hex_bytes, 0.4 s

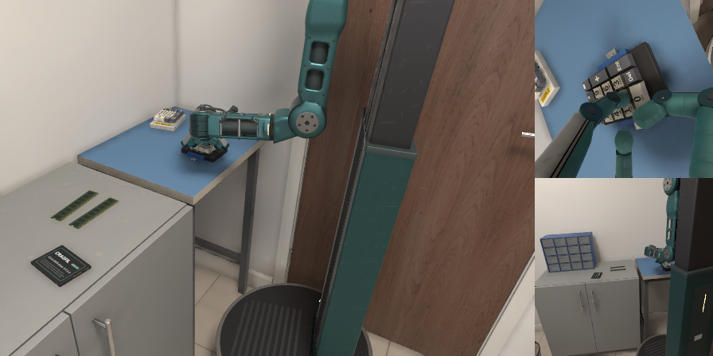R -136 585 1153, -4 82 58, 6 58 -81, 10, tips 0 -1 153, 17 10 112, -17 10 112. Base. Camera 632, 5 52 86, 100 -9 0

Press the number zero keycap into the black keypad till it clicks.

88887C755800800800ED98007E7808800800800800800800800800800
